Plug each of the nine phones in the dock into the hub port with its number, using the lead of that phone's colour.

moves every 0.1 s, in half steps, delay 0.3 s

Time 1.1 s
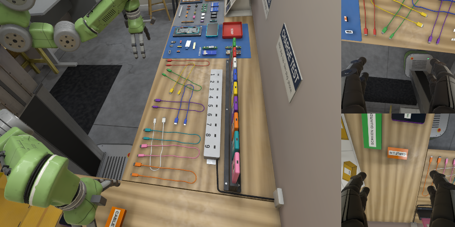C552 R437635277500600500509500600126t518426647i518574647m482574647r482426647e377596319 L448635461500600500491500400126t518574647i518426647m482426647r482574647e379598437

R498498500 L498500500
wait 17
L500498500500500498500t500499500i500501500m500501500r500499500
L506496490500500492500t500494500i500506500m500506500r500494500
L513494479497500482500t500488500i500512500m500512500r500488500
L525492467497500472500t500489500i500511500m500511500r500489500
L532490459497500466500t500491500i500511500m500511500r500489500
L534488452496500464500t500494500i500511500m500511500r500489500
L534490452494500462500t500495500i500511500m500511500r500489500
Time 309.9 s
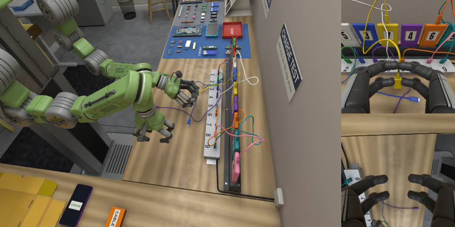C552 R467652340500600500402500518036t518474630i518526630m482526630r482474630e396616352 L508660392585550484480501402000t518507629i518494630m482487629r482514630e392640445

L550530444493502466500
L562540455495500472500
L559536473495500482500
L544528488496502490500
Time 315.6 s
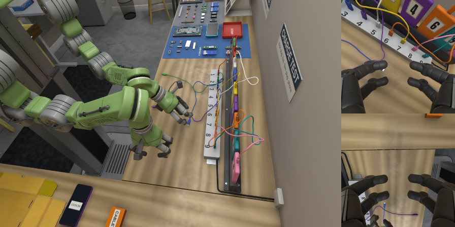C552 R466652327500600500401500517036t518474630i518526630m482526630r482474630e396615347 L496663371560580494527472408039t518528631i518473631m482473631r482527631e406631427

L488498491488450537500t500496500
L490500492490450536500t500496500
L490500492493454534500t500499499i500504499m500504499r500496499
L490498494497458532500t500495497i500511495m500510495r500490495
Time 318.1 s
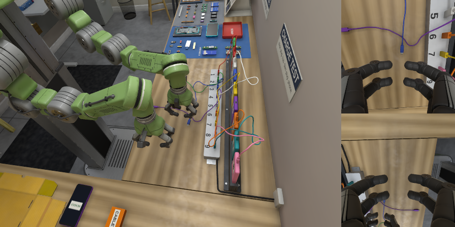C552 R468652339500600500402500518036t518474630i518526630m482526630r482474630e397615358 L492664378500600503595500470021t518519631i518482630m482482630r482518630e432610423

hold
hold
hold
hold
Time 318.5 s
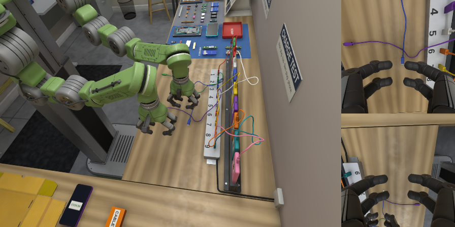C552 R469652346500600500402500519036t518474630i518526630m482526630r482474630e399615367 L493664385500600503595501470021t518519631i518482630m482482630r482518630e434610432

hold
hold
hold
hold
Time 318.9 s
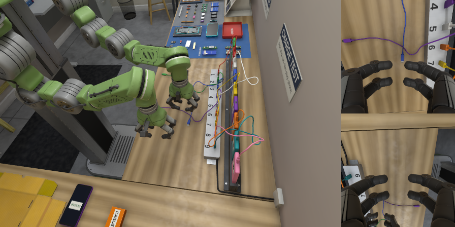C552 R469652344500600500402500519036t518474630i518526630m482526630r482474630e399615367 L493664383501600503595500469021t518519631i518482630m482482630r482518630e434610431

hold
L504520506
L511542512
L517564513
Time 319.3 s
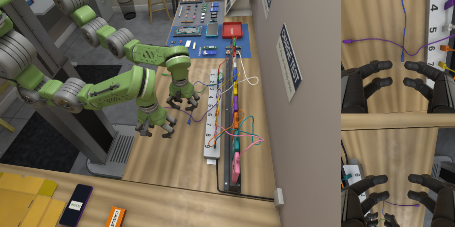C552 R469652345500600500402500519036t518474630i518526630m482526630r482474630e399615367 L493664383500600503595500470021t518519631i518482630m482482630r482518630e434610431

L521574513
L517568511
L510548508
L504524506
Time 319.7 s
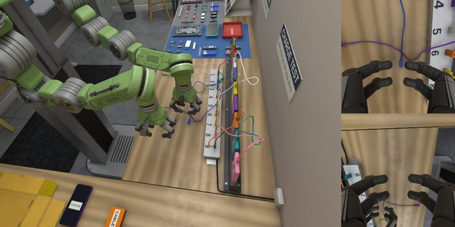C552 R469652345500600500402500519036t518474630i518526630m482526630r482474630e399615367 L495672385500600503595501470021t518519631i518482630m482482630r482519630e435613432

L500506504
hold
hold
hold
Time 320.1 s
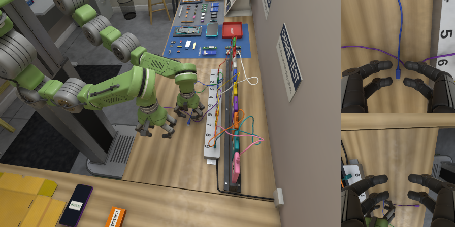C552 R469652345500600500402500519036t518474630i518526630m482526630r482474630e399615367 L498683386500600503595501470021t518519631i518482630m482482630r482519630e437616432

hold
hold
L496496502
hold
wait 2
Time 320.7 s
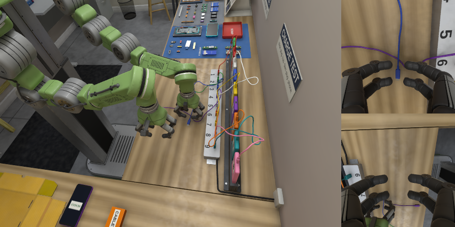C552 R469652345500600500402500519036t518474630i518526630m482526630r482474630e399615367 L498683386500600503595500470021t518519631i518482630m482482630r482519630e437616432

L498506500506500498500
L498516498510500496500
L498524498512500493500
L496528498512500495500
L496526500508500496500
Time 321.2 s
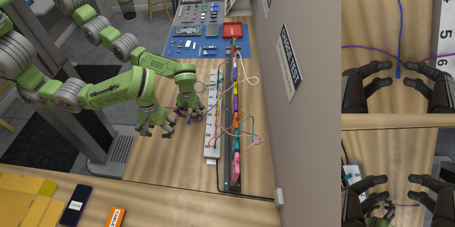C552 R469652345500600500402500519036t518474630i518526630m482526630r482474630e399615367 L498684386501600505595500470021t518519631i518482630m482482630r482519630e437616431

L498522502504498498500t500496500i500502500m500502500r500498500
L498514502t500494500i500504500m500504500r500496500
L498506502t500494500i500505501m500504501r500496501
Li500504500m500504501r500496501
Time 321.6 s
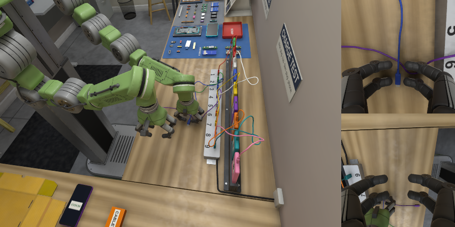C552 R469652345500600500402500519036t518474630i518526630m482526630r482474630e399615367 L498689386504599513595500470021t518519631i518482630m482482630r482519630e437614428

Lt500497500i500505500m500504501r500496501
Li500505500m500504501r500496501
Lt500497500i500505500m500499501r500501501
Lt500497500i500505500
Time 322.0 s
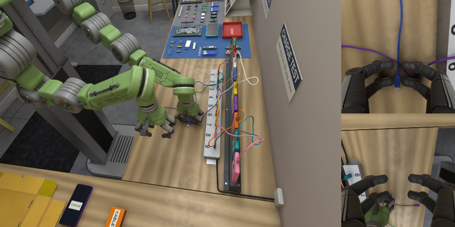C552 R469652345500600500402500519036t518474630i518526630m482526630r482474630e399615367 L498691385504599513596500471010t518512631i518486631m482486630r482514630e438614427

Lt500496500i500505500
Lt500496500i500504500r500501501
Lt500496500i500505500
Lt500495499i500506499
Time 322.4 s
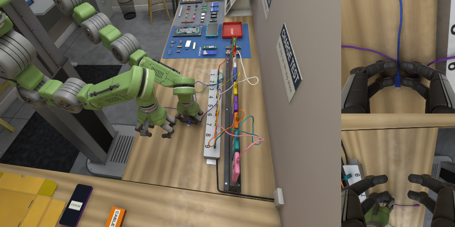C552 R469652345500600500402500519036t518474630i518526630m482526630r482474630e399615367 L498691385504599513596499471001t518509631i518492631m482487630r482513630e438614427

Lt500500499i500502499m500500501
Lt500491492i500515489m500513493r500487493
Lt500482485i500526477m500525483r500475483
Lt500477479i500532467m500531474r500469474
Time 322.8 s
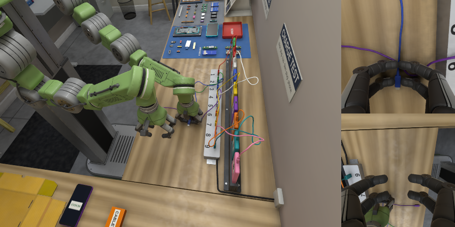C552 R469652345500600500402500519036t518474630i518526630m482526630r482474630e399615367 L498691385505599513596499471000t518507632i518494632m482487630r482513630e438614427

Li500532468m500530475
L494500504500502500500i500532469
L496480504r500469475
L498456506500506498500
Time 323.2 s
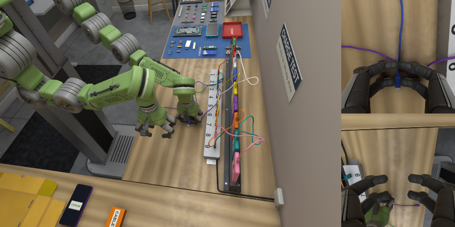C552 R469652345500600500402500519036t518474630i518526630m482526630r482474630e399615367 L498691385504599513596500471000t518506631i518494631m482488629r482512629e438614427

L507430512500516490500
L513420521499526482500m500531475
L521428527499536476500
L523444529501542472500
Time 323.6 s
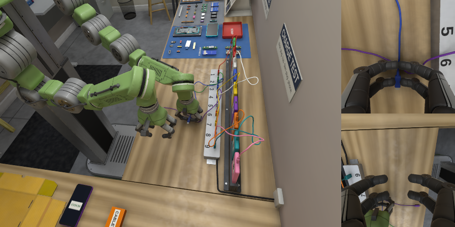C552 R469652345500600500402500519036t518474630i518526630m482526630r482474630e399615367 L499687386505599513595499468000t518506631i518494631m482488629r482511629e437614428

L525452531505548468500m500531474r500469474
L527452531509550468500t500477480
L529454531513550467500
L529454531513550465500
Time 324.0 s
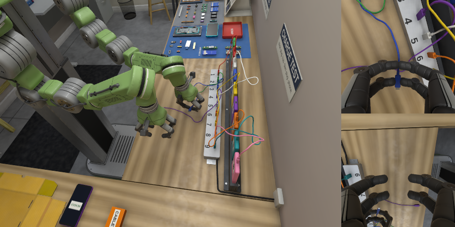C552 R469652345500600500402500519036t518474630i518526630m482526630r482474630e399615367 L504671391527596508580482443000t518506631i518494631m482488629r482511630e429620435

L527454531515548465500
L527454533516546463500i500533468
L527454531520546463500
L527454531522544463500
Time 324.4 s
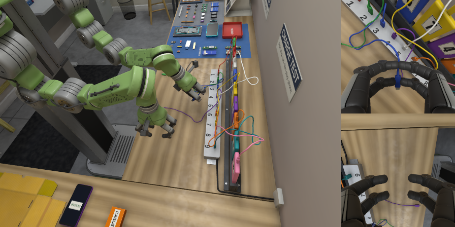C552 R469652345500600500402500519036t518474630i518526630m482526630r482474630e399615367 L511661397551586500548472417000t518506631i518494631m482488629r482511630e421626443

L531454531522540461500
L535454530524536459500
L539450532522530459500
L541448530520526459500t500477479
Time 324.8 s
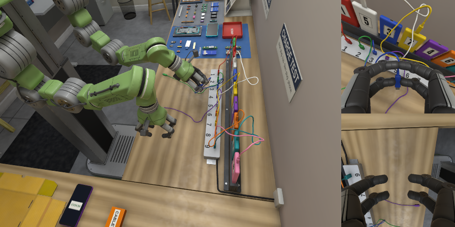C552 R469652345500600500402500519036t518474630i518526630m482526630r482474630e399615367 L517652402569572493515477404000t518506631i518495631m482488629r482511630e415632450

L545448532514518459500
L551448532508512460500
L555444530500506460500
L557446528494502460500
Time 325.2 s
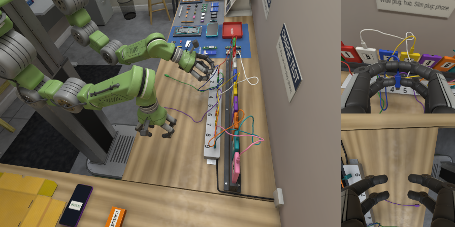C552 R469652345500600500402500519036t518474630i518526630m482526630r482474630e399615367 L527640409586549485485496401000t518506631i518495631m482488629r482511630e411636456

L561460523492500460500
L563480517492500462500
L558518499493500468500
L549552484493500472500
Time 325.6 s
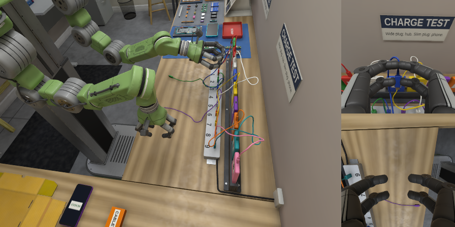C552 R469652345500600500402500519036t518474630i518526630m482526630r482474630e399615367 L540628415596523482481501402000t518506631i518495631m482488629r482511630e413638459

L533562479495500480500
L517548479498502490500
L506524490
L498508498500500498500
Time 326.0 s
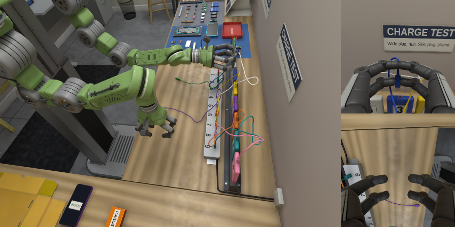C552 R469652345500600500402500519036t518474630i518526630m482526630r482474630e399615367 L552633415598501482482500402000t518506631i518495631m482488629r482511630e419641458

hold
hold
hold
hold
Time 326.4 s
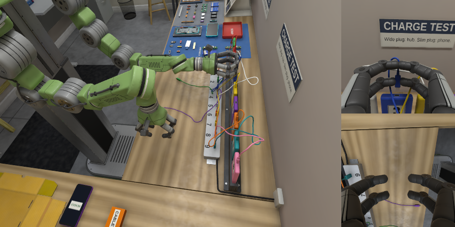C552 R469652345500600500402500519036t518474630i518526630m482526630r482474630e399615367 L553638412598497481481501402000t518506631i518495631m482488629r482511630e421644457

hold
hold
L496500502500500498500
L494504502498500494500
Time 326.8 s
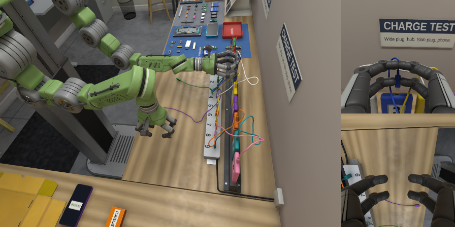C552 R469652345500600500402500519036t518474630i518526630m482526630r482474630e399615367 L553638412598497481481501402000t518506631i518495631m482488629r482511630e421644457

L494506504498500494500
L496506504498500494500
L496504504498498492500
L494504502498498492500
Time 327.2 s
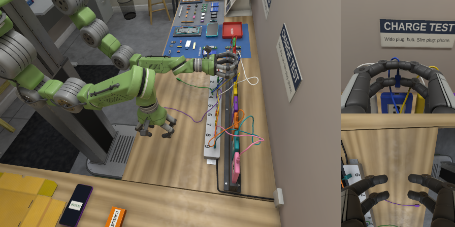C552 R469652345500600500402500519036t518474630i518526630m482526630r482474630e399615367 L553639413598495481481500402000t518506631i518495631m482488629r482511630e421645457

L494502502500500494500
L494502502500500494500
L498504502
L500504500
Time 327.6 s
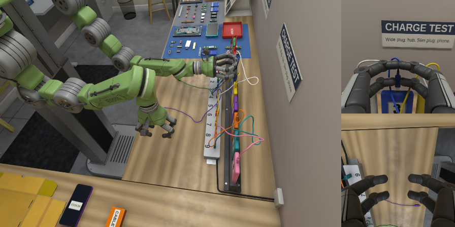C552 R469652345500600500402500519036t518474630i518526630m482526630r482474630e399615367 L552640413598490482482500402000t518506631i518495631m482488629r482511630e421647457

L502504502
L502506502
L502502500
L500504500
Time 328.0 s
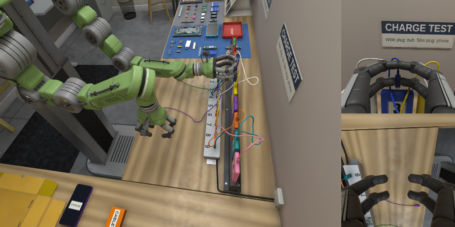C552 R469652345500600500402500519036t518474630i518526630m482526630r482474630e399615367 L552641413598488482482500402000t518506631i518495631m482488629r482511630e421648457

L498510502
L498516502
L498520502
L498524502
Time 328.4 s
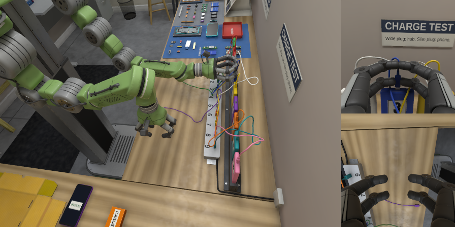C552 R469652345500600500402500519036t518474630i518526630m482526630r482474630e399615367 L553642413598488482482500402000t518506631i518495631m482488629r482511630e421648457

L498530502
L498528502r500469473
hold
hold
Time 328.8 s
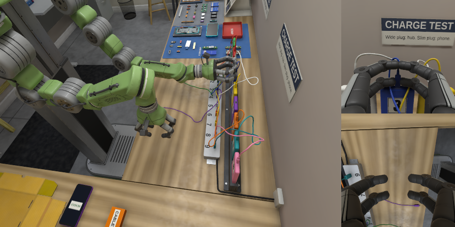C552 R468651345500600500402500519036t518474630i518526630m482526630r482474630e399615367 L553644413598487482482500402000t518506631i518495631m482488630r482511630e422647456

hold
Rt500505500i500497500m500498500r500503500 L498518502i500532469r500469474
Rt500507500i500495500m500495500r500505500 L496508502t500485486i500523479m500524483r500477482
L496504502t500501495i500503494m500506495r500494495
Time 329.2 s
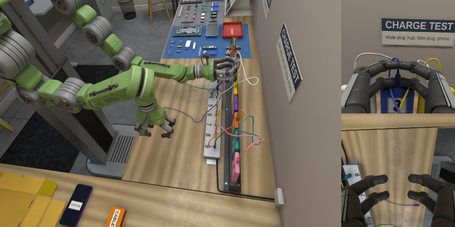C552 R468651345500600500402500519036t518474630i518526630m482526630r482474630e399615367 L553644413597486482482500402000t518506631i518495631m482488630r482511630e422647456

Ri500495500m500495500r500505500 L498500502t500503499i500497499m500503500r500497500
Ri500496500m500496500 L496496502t500509500i500489500m500496501r500505501
Rt500497500i500499500m500499500r500501500 L492494502t500516501i500481501m500489501r500511501
Rt500503497i500491496m500491496r500509496 L480492505t500517501i500480501m500481501r500519500
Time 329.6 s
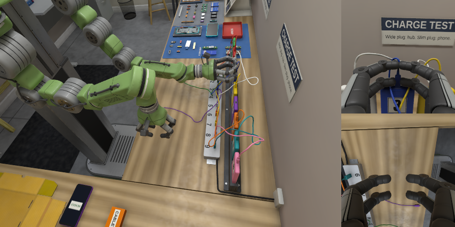C552 R469652345500600500402500519026t518480630i518522630m482522630r482478630e399615367 L553644413598488482482500402000t518507631i518495630m482488629r482512630e422648456

Rt500501500i500499500m500499500r500501500 L466490507t500516502i500482501m500475500r500524500
Rt500504499i500494498m500494498r500506498 L454488512500500502500t500514506i500483508m500479508r500520508
Rt500500502i500503502m500503502r500497502 L449484514500500506500t500512509i500487510m500488510r500512510
L451488514503500516500i500492508m500496509r500504508
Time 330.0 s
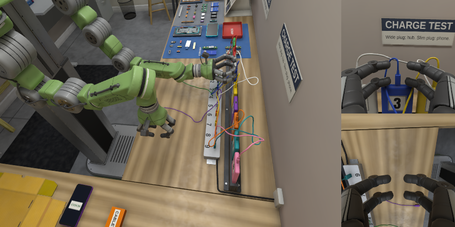C552 R469652345500600500402500519018t518481629i518516629m482516629r482484629e399615367 L551643413598488482482500402033t518525631i518476631m482475631r482525631e420648457

L456492512505500524500t500503504m500500506r500499504
L460494510507500532500m500501502
L464496508508500536500m500501500
Rr500499500 L464496504508502538500m500501499
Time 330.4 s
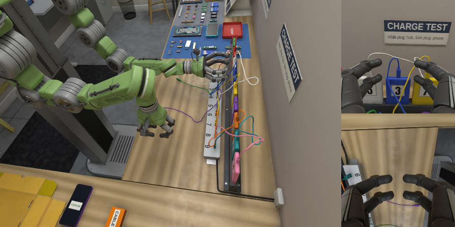C552 R469652345500600500402500519019t518482631i518517630m482517630r482483630e399615367 L541642416598497482482500402063t518539640i518460640m482459641r482541640e411651461

R498500502 L464498506508502538500
R497504518500490500500 L464498510508500538500t500501500
R494510538500478500500 L464498512508498538500
R491518564500464498500 L463498518502494538500
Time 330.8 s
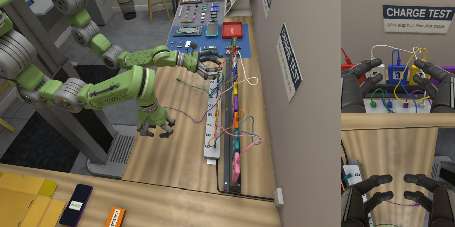C552 R469652345500600500402500519020t518482631i518518630m482518630r482482630e399615367 L533642417596523482481500402063t518539641i518460641m482460642r482540641e406647462

R490522583498450498500 L461500522494490538500t500499499i500502498m500502498r500498498
R486528595498438498500 L459504528484482541500t500495494i500508490m500507490r500493490
R486528597500430500500e479526531 L459506532478474543500t500488490i500512490m500512490r500488490
R488530597500426500500 L460506536472466543500i500510493m500510493r500490493
